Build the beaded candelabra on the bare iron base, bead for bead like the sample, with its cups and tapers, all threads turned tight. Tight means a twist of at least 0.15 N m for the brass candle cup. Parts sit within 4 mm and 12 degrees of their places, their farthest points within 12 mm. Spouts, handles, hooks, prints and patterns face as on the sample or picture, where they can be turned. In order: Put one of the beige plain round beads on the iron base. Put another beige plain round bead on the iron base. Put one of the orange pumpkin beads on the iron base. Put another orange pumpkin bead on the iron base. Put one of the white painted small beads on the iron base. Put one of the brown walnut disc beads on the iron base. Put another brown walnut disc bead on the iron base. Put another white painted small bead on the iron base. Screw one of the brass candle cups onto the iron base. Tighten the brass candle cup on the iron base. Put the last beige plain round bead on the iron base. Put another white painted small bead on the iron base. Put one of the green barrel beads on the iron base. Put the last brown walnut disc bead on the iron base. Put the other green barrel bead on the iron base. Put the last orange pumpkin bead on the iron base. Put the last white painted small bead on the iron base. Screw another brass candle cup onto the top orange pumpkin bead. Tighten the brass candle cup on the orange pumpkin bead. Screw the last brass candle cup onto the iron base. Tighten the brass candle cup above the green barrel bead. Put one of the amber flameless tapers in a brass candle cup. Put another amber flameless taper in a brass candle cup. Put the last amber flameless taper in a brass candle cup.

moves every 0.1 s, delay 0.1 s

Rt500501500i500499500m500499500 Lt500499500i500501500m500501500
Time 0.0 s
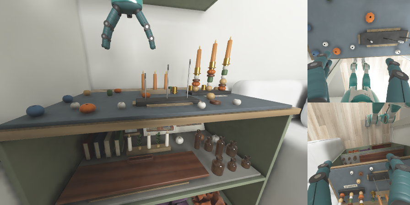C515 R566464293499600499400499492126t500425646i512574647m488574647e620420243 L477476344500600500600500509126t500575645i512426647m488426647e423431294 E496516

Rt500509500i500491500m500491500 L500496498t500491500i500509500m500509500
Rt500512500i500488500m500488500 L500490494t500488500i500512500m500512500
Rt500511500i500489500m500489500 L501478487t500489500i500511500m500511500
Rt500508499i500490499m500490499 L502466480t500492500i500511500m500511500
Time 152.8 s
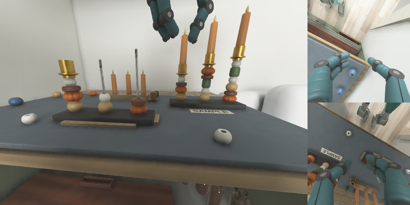C515 R510481305500600500410500457034t500474646i512525647m488525647e585416289 L365501278500600500408500462042t500530646i512471646m488471647e362456208 E496516

B501505420
B501505418
B500505418
B500505419
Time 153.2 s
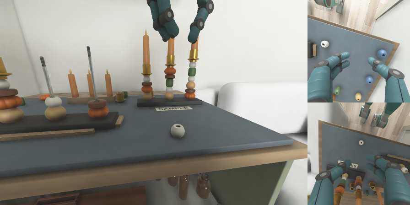C515 R510481305500600500410500457034t500474646i512525647m488525647e586416289 L365501278500600500408500462042t500530646i512471646m488471647e362456209 E496516

B500505421
B501504424
B501504428
B501504434
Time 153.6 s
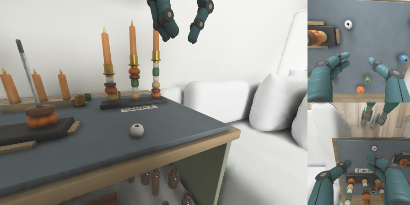C515 R510480305500600500410500457034t500474646i512525647m488525647e585416290 L365501278500600500408500462042t500530646i512471646m488471647e362456208 E496516

B500504440
B500503447
B500503454
B500502462
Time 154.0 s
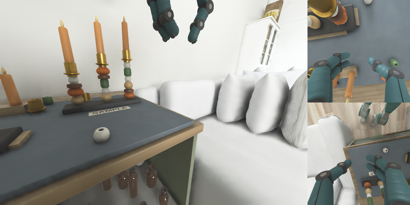C515 R510480305500600500410500457034t500474646i512525647m488525647e584416291 L365501278500600500408500462042t500530646i512471646m488471647e362456207 E496516

B500501471
B500501481
B500501491
hold
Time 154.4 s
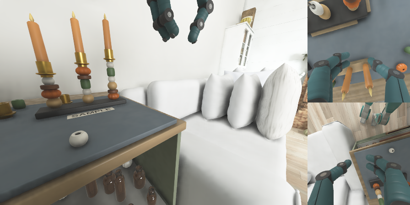C515 R510480305500600500410500457034t500474646i512525647m488525647e583416292 L365501278500600500408500462042t500530646i512471646m488471647e362456205 E496516

hold
hold
hold
hold
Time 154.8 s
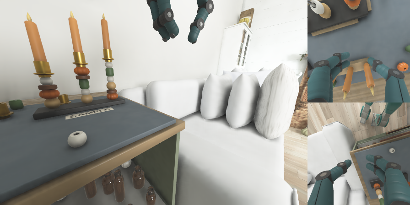C515 R510480305500600500410500457034t500474646i512525647m488525647e583416292 L365501278500600500408500462042t500530646i512471646m488471647e362456204 E496516

R500499500 L500499500e500497499
R500493500e501501503 L500494500e503476496
R500485499501500500500e502500506 L500486500501500500500e507453494
R500477499e502495505 L500478500e508444495
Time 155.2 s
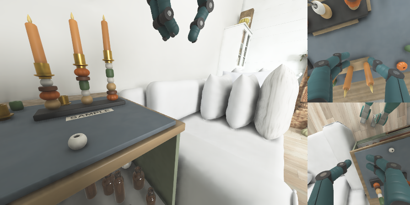C515 R510480304500600500410500457034t500474646i512525647m488525647e583418293 L365501277500600501408500461042t500530646i512471646m488471647e364449203 E496516

R500471499501500500500e501488502 L501471500501500500500e508445497
R500474499501500500500e501486500 L500474499e507452498
R500476500e500484498 L500477499e505459499
R500479500e500484497 L500480499500500500500e504464500
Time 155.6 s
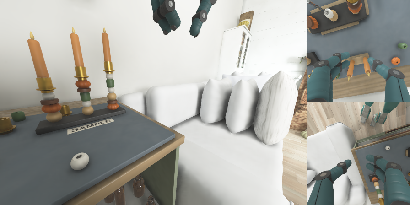C515 R510479302500600502410501457034t500474646i512525647m488525647e584423291 L366500276500600502408500462042t500530646i512471646m488471647e367439200 E496516

R499480500e499485497 L499481500e503466500
R499482500e499487497 L499482500e502468502
R500488501499500500500e499489497 L500487500499500500500e500471504
R500498502498500500500e499497500 L500498500498500500500e499479506
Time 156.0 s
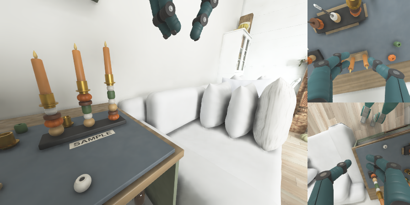C515 R510482301500600501410501457034t500474646i512525647m488525647e583429289 L366503275500600502408500462042t500530646i512471646m488471647e368437200 E496516

R500504502e500504502 L500504500e500490505
hold
hold
hold
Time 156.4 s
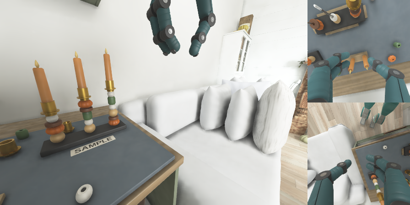C515 R510486301500600499410500457034t500474646i512525647m488525647e583432289 L366507275500600500408500462042t500530646i512471646m488471647e368437201 E496516

hold
E511499
E536497
E570494
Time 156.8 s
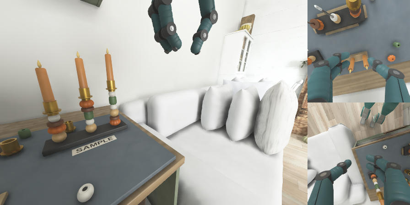C515 R514486301500600500408500461034t500474646i512525647m488525647e586432285 L368507281500600500406500466042t500530646i512471646m488471647e367437207 E499515

E603491
E624489
E631488
E621489
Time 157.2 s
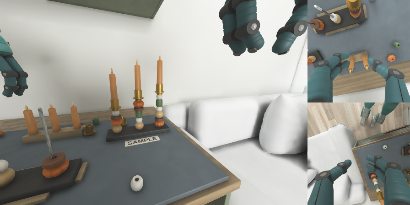C513 R545487286500600500400500507034t500474646i512525647m488525647e602433238 L407508335500600501401500513042t500530646i512471646m488471647e372438270 E526513

E597491
E561494
hold
hold
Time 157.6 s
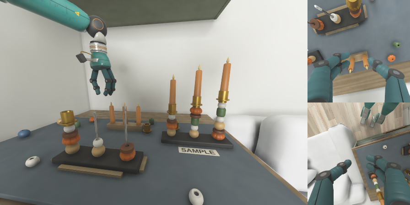C511 R562488267500600499408500540034t500474646i512525647m488525647e600434204 L447509359500600501411500545042t500530646i512471646m488471647e392439309 E545511

hold
hold
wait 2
L495502502500499500500
L488504505500497499500
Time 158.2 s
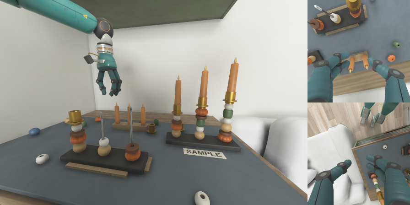C511 R562488266500600500409500541034t500474646i512525647m488525647e600434203 L448509360500600501411500546042t500530646i512471646m488471647e393438310 E546511

L477508510501494498500
L466512514503492498500
L460516516503490497500
L457517518503489497500
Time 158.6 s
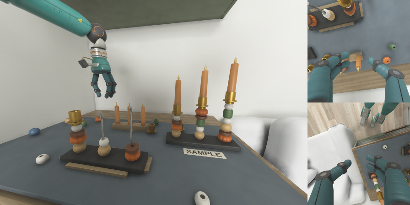C511 R562488266500600500409500541034t500474646i512525647m488525647e600434203 L437513364502600503407501537042t500530646i512471646m488471647e391435305 E546511

L455517519504489497500
L455517519504489498500
L455517519504489498500e496504498
L455517519504488498500e496507500
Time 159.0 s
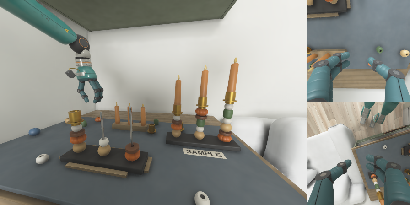C511 R562488266500600500409500541034t500474646i512525647m488525647e600434203 L417520372506599509402504521042t500530646i512471646m488471647e390434302 E546511

L456517519504488498500
L456517519505489498500
L456517519505489498500
L455517519504489499500
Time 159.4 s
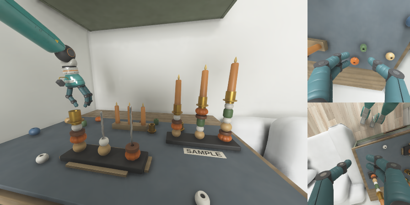C511 R562487266500600500409500541034t500474646i512525647m488525647e600434203 L398528380507598516400506504042t500530646i512471646m488471647e389438305 E546511

L455518519504489499500
R500500501 L456518519505489499500
L459516518505490500500
L464514515504491500500
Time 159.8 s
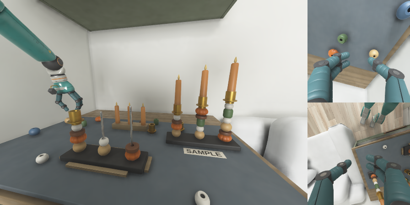C511 R562487267500600500409500541034t500474646i512525647m488525647e600434203 L379535388506597523401509489042t500530646i512471646m488471647e390445311 E546511

L474510511503493500500
L483506507502496500500
L492503503
L498501501
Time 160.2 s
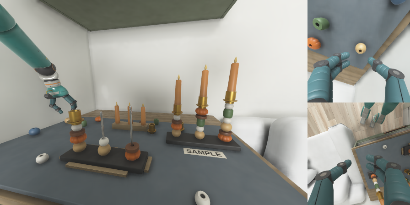C511 R562487267500600500409500541034t500474646i512525647m488525647e600434203 L368539392504596527402510481042t500530646i512471646m488471647e392449315 E546511

hold
hold
L501508498
L501517497500499500500
